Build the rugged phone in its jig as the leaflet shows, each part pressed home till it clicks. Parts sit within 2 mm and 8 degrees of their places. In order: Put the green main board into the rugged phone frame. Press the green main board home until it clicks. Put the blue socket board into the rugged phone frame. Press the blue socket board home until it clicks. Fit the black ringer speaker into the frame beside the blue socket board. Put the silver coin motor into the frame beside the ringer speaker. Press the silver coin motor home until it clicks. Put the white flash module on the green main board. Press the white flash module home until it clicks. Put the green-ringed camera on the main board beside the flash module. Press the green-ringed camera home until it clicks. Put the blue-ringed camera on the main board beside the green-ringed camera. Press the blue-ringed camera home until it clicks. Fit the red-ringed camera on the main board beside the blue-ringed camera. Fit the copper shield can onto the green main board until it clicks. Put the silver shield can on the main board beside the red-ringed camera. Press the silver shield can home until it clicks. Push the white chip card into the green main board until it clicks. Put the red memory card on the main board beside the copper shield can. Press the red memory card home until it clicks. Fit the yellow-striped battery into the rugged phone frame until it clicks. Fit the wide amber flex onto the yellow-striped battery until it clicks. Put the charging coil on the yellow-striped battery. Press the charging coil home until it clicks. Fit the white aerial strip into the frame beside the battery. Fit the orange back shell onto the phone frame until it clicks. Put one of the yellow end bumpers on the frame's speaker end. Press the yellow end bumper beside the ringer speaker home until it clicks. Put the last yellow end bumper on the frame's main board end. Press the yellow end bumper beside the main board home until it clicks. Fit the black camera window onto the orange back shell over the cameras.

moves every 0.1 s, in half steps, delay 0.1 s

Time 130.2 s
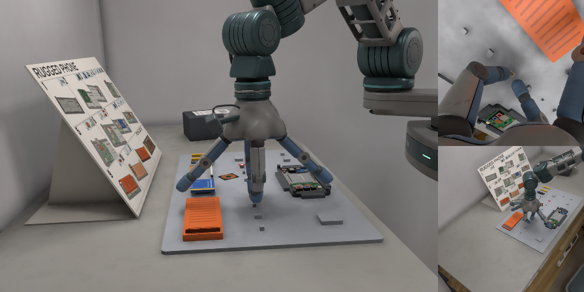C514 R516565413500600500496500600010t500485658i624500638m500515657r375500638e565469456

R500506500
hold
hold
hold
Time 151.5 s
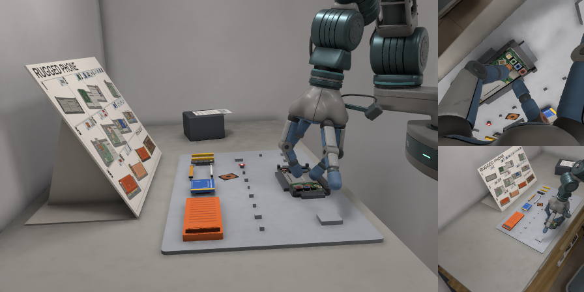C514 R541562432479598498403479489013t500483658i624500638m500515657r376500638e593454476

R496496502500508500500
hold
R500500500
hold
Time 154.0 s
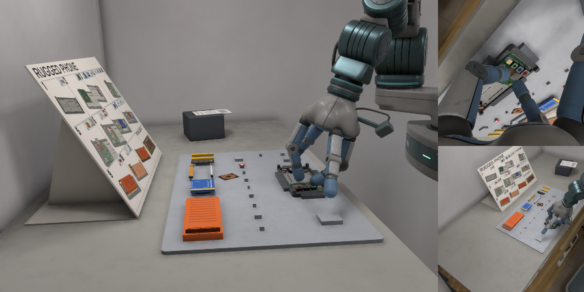C514 R543565432463593499407463497012t500485657i624500638m500515657r376500638e597455473

R499502499501500487500
R499502499502500486500
R499502499502500486500t500499501
R500500500501500487500
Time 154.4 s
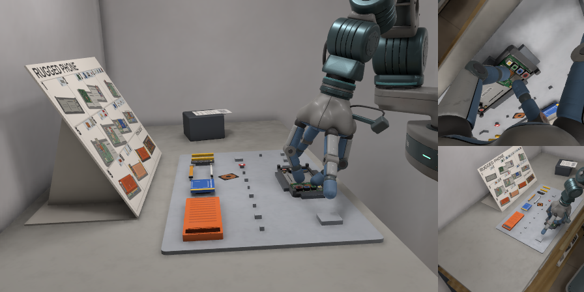C514 R543566432472596499404472497012t500485657i624500638m500515657r376500638e595455473

R500500500499500489500
R501500499
R501502499500500494500
hold
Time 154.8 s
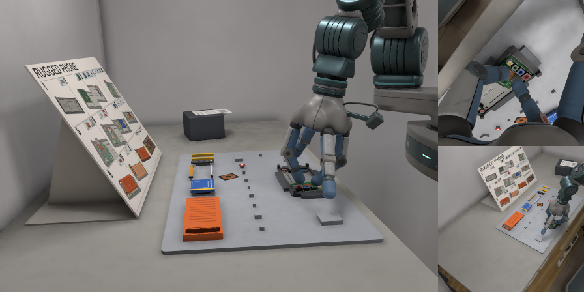C514 R543566432479598500402479497011t500485657i624500638m500515657r376500638e592455474

R500500500t500498501
R500496500
R497492500
R493486502500500503500
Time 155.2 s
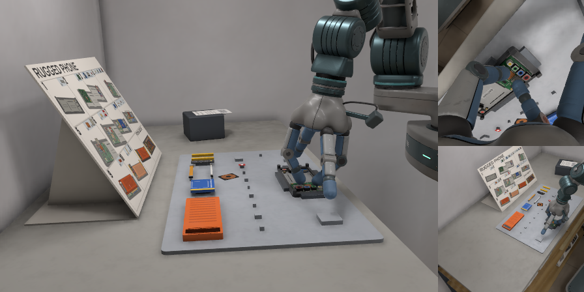C514 R543566432481598500402481497012t500485658i624500638m500515657r376500638e592455474

R489480504
R488480505500500503500t500501499
R485482505
R490488505
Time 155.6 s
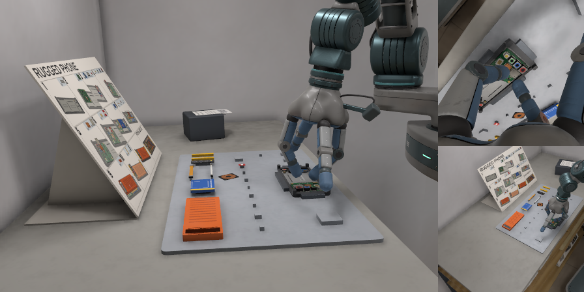C514 R541562432480598500402480497013t500484658i624500638m500515657r376500638e593454475

hold
R500500500
hold
hold
R503498500500500497500
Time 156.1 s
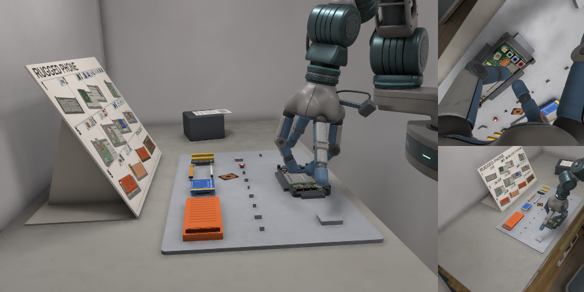C514 R540561433479598500402479497012t500485657i624500638m500515657r376500638e593454476

R507496498499500492500
R513494498500500484500
R517496499501500477500
R520500499501500474500
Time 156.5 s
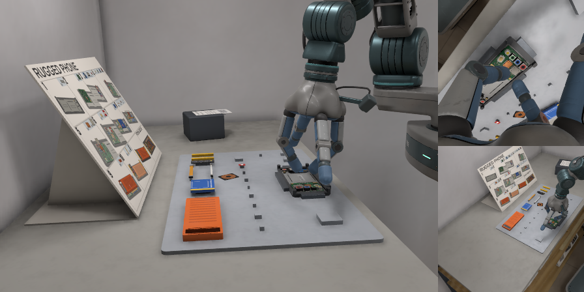C514 R542560433485599500401485497012t500485657i624500638m500515657r376500638e592454476

R521502500500500473500
R521504500500500473500
R521506500500500473500
R520506499501500474500
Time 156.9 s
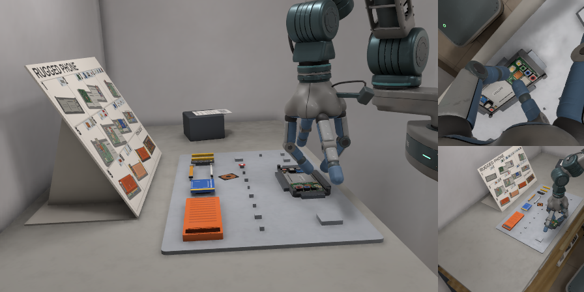C514 R547560432507600500400507497012t500485657i624500638m500515657r376500638e586456475

R520508499501500474500
R514508499502500480500
R508508499501500487500
R506514500
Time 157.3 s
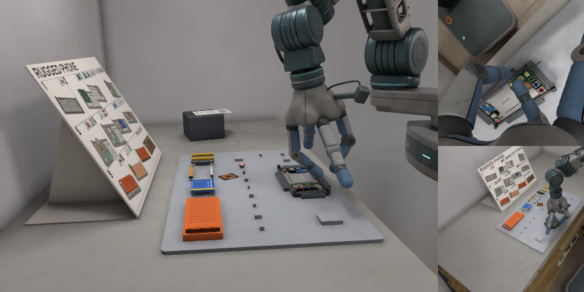C514 R551562432522597501403522497012t500485657i624500638m500515657r376500638e580458474

R503520500
R500518500499500499500
R500512500
R497504500
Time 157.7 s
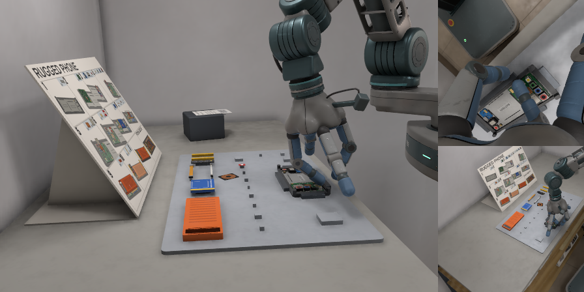C514 R552565432524597501403524497012t500485657i624500638m500515657r376500638e578460472

R497502500
R497500500
R497500500
R497500500
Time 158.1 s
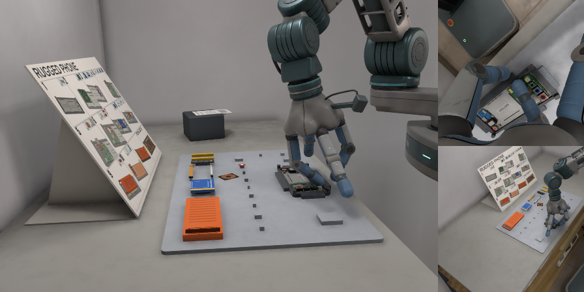C514 R551566432524597501403524497012t500485657i624500638m500515657r376500638e577460472

hold
R500496500
R500492500500500503500
R501488501501500508500
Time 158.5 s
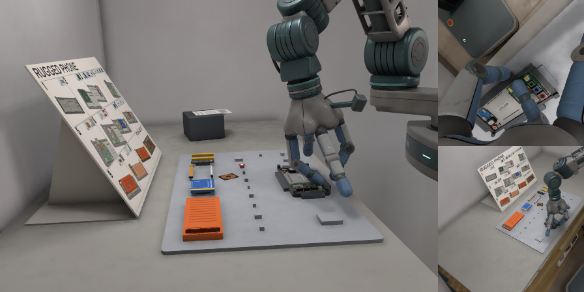C514 R551565432524597501403524497012t500485657i624500638m500515657r376500638e577460472

R501484501501500514500
R499484504500500518500
R496488507498500517500
R496494507499500510500
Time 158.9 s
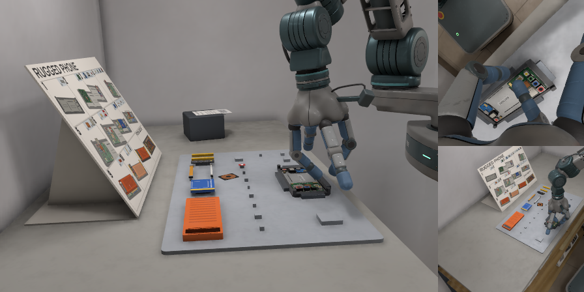C514 R551562433514599500401514497012t500485657i624500638m500515657r376500638e583457474

hold
hold
hold
R501510496
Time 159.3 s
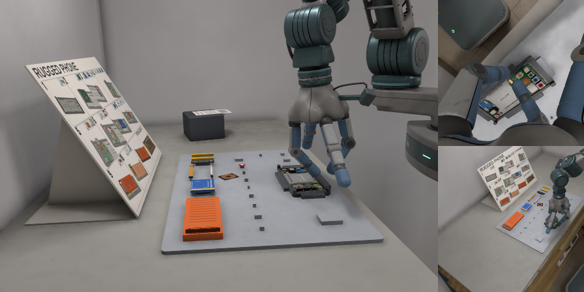C514 R550562433511599500401511497012t500485657i624500638m500515657r376500638e585456475

R501520490
R502520491
R500512497
R500508500e501506501
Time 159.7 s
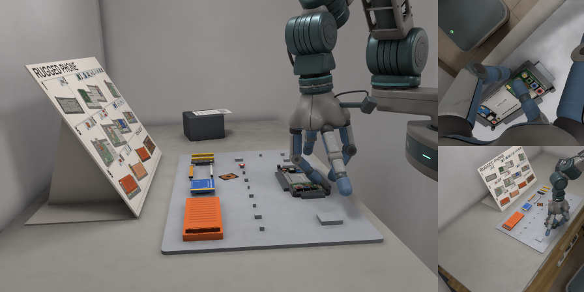C514 R551565432511599501401511497012t500485657i624500638m500515657r376500638e584457473

R500506500e503506503
R500506500
R500506500
hold
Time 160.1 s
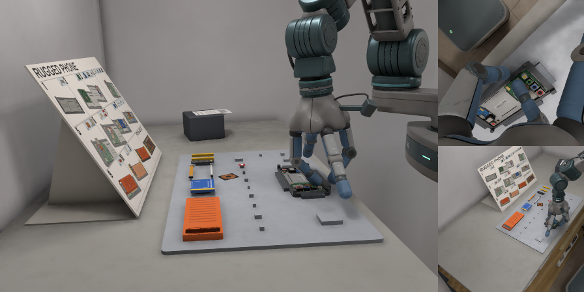C514 R550566432511599500401511497011t500485657i624500638m500514657r376500638e584458473

R501504501500500500500
hold
Rm500503501
Rm500503502
hold
Rm500502501
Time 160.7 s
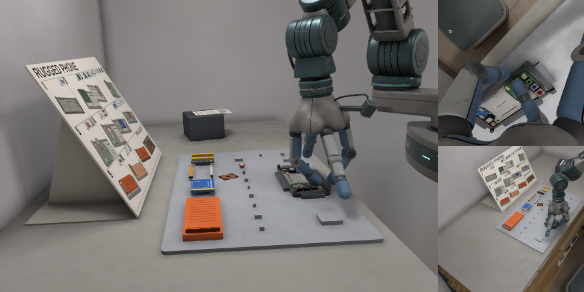C514 R550566432510599500401510497010t500485657i624500638m500514656r376500638e584458473

R501498501t500503499i499500501m500497499r501500501
R501490501t500506497i496500504m500492496r504500504
R500480500t500508496i493500506m500489494r507500506
R499472501t500498501i501500499m500503502r499500499
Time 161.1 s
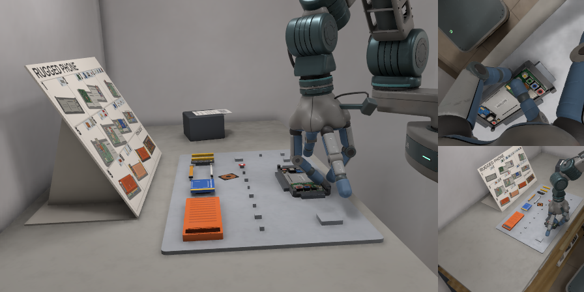C514 R550565432511599500401511497002t500489655i622500640m500510655r378500640e584458474

R489474512
R476478527500500503500
R455482551
R439484572500498506500i501500499
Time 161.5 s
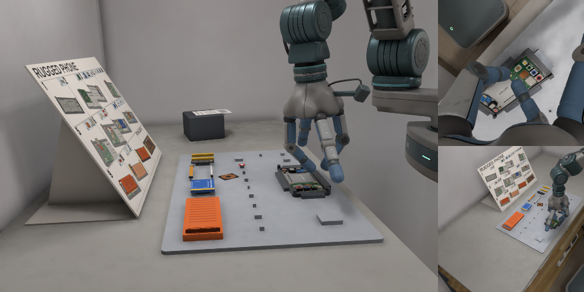C514 R548560435510600500401510497008t500486657i623500639m500513657r377500639e585456477

R427486582499498507500
R426490584500500506500
R426496587500500506500
R424502585502500507500
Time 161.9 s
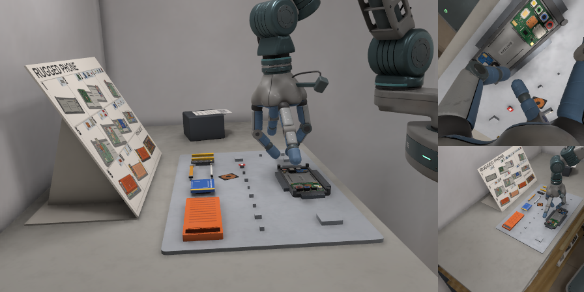C514 R531557454506600500400506496010t500486657i624500638m500514657r376500638e583456484

R429506584501500508500
R432512576
R447514560500500506500
R466516539
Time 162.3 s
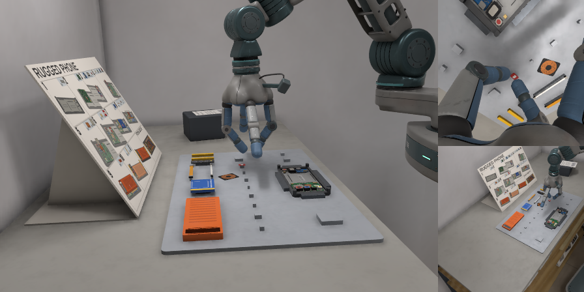C514 R516559471502600500400502496010t500486657i624500638m500514658r376500638e577459490

R485510516e495514509
R496502504e503508505
hold
hold
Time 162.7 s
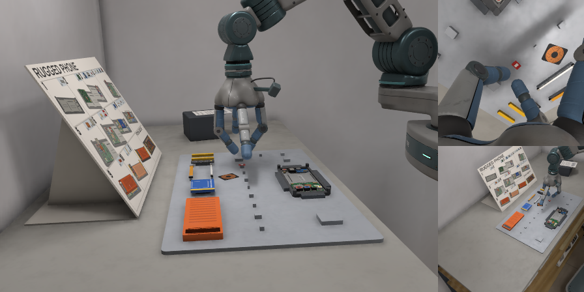C514 R513560475500600500400500496010t500485657i624500638m500514658r376500638e575462492

hold
hold
R501508490
R502516480
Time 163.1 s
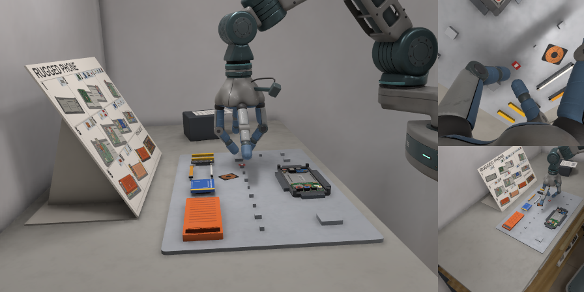C514 R513561474500600500400500496010t500485657i624500638m500514658r376500638e575462492

R503518481
R502516489
R501516496
R499514499
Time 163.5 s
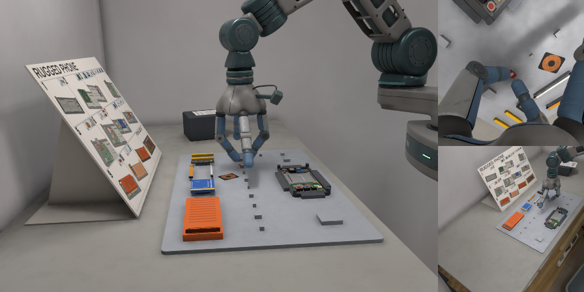C514 R514564471500600500400500496010t500485657i624500638m500514658r376500638e573463490

R499510501
R500506500
R500502500
hold
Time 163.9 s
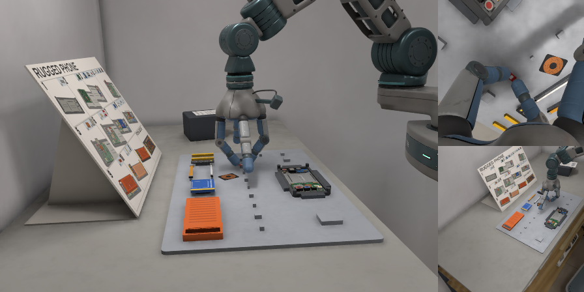C514 R514566471500600500400500496010t500485657i624500638m500514658r376500638e572464489

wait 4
Rt500504500m500495500
hold
Rt500504500m500495500
Rt500504500m500495500
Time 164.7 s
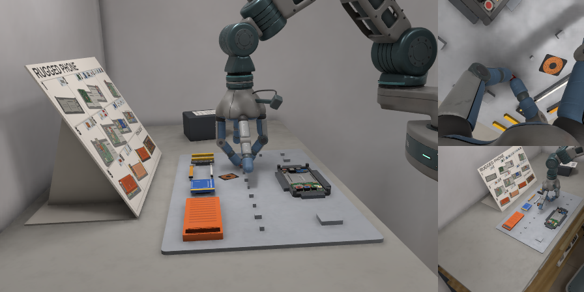C514 R514566471500600500400500496004t500488657i624500638m500511658r376500638e572464489

Rt500504500m500496500
Rm500498499
Rt500504498i499500501m500493496r501500501
Rt500507496i494500505m500487493r505500504
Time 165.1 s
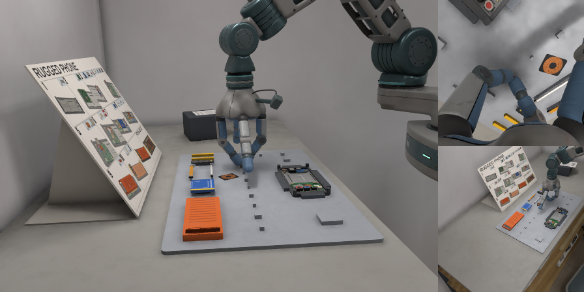C514 R514566471500600500400500496000t500492658i624500638m500508658r376500638e572464489

R500498500t500510495i493500506m500483491r507500506
R500492500t500509495i493500506m500484491r507500506
R500484500i493500505r507500505
R500480500i493500505r507500505
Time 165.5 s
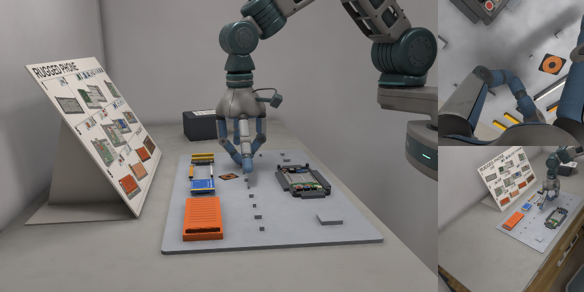C514 R514565471500600500400500496000t500493657i617500644m500506658r383500644e573464490

R507478493i493500505r507500505
R517480481i493500505r507500505
R534482458i493500505r507500505
R551484436i493500504r507500504
